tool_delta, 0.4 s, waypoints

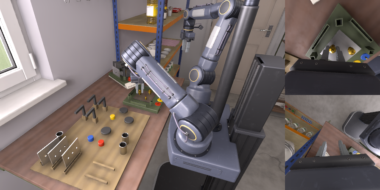R 301 368 1161, 0 100 0, 29 0 -96, 40. L -8 565 925, 0 100 0, 99 0 16, 22. Base. Camera 1482, 1 54 84, 100 -2 0

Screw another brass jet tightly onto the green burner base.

R500500500500500499500 L500500500500500460515 B500500500
